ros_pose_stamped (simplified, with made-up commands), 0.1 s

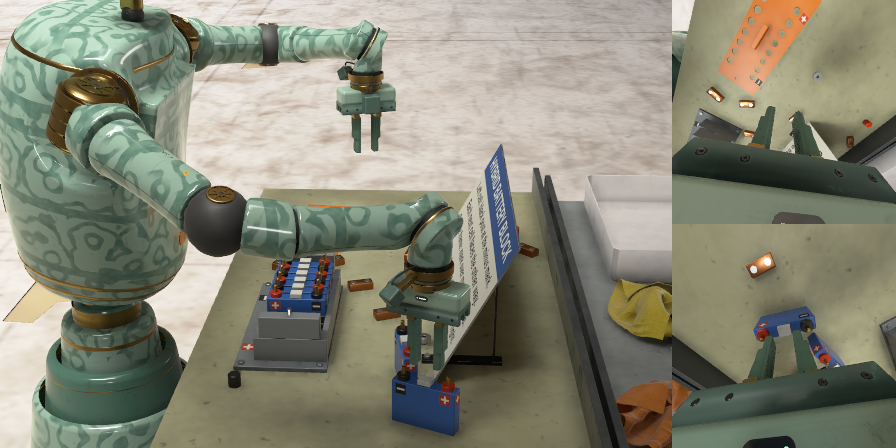R 599 -355 114, 0 0 -100, -93 38 0, 26. L 460 332 212, -1 -1 -100, 93 37 -1, 26. Base. Camera 616 -1701 875, -10 92 -38, 99 10 -2
right_pose: {position: {x: 0.5991, y: -0.3547, z: 0.1144}, orientation: {x: 0.558, y: -0.830, z: -0.002, w: 0.000}}
right_gripper: {position: 0.0255}
left_pose: {position: {x: 0.4598, y: 0.3320, z: 0.2122}, orientation: {x: 0.563, y: 0.826, z: -0.007, w: 0.001}}
left_gripper: {position: 0.0256}
base: {forward: 0.0000, left: 0.0000, turn_left: 0.000}

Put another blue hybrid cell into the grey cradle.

right_pose: {position: {x: 0.5989, y: -0.3545, z: 0.1106}, orientation: {x: 0.558, y: -0.830, z: -0.002, w: 0.001}}
base: {forward: 0.0000, left: 0.0001, turn_left: 0.000}
